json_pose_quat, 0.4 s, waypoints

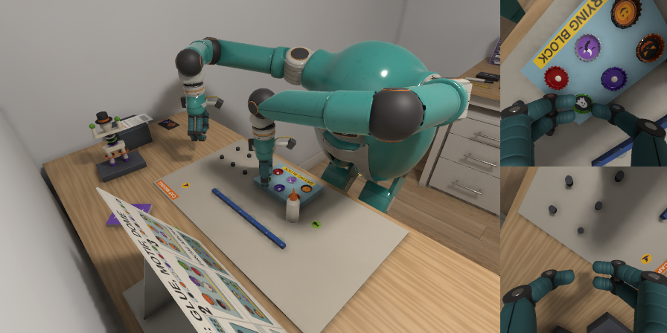R 478 -288 91, -1 0 -100, 77 64 -1, 23, tips 0 -21 130, 12 19 130, -12 19 130. L 434 -42 30, -1 0 -100, 71 71 -1, 19, tips 0 18 129, 12 -18 130, -12 -18 130. Base. Camera 880 442 557, -51 -63 -59, -75 66 -5
{"right": {"position": [0.478, -0.288, 0.091], "rotation": [0.005, -0.425, -0.905, 0.004], "gripper": 0.023, "thumb": [0.000, -0.021, 0.130], "index": [0.012, 0.019, 0.130], "middle": [-0.012, 0.019, 0.130]}, "left": {"position": [0.434, -0.042, 0.030], "rotation": [0.005, -0.381, -0.924, 0.001], "gripper": 0.019, "thumb": [0.000, 0.018, 0.129], "index": [0.012, -0.018, 0.130], "middle": [-0.012, -0.018, 0.130]}, "base": [0.000, 0.000, 0.000]}

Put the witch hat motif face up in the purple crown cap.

{"right": {"position": [0.581, -0.224, 0.039], "rotation": [0.004, -0.411, -0.912, 0.003], "gripper": 0.019, "thumb": [0.000, -0.019, 0.129], "index": [0.012, 0.016, 0.130], "middle": [-0.012, 0.016, 0.130]}, "left": {"position": [0.434, -0.042, 0.055], "rotation": [0.003, -0.382, -0.924, 0.000], "gripper": 0.022, "thumb": [0.000, 0.020, 0.129]}}
